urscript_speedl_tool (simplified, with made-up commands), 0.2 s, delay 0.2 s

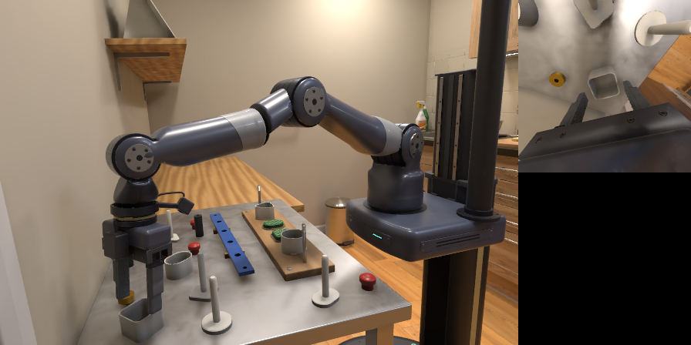R -208 284 454, -6 99 -10, 84 0 -54, 69. Base. Camera 342, -1 20 98, 100 6 0

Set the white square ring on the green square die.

speedl(in_tool([0.003, 0.003, 0.039, 0.00, 0.00, 0.00]), a=5)
rq_move(96)
set_base([0.000, 0.000, 0.00])
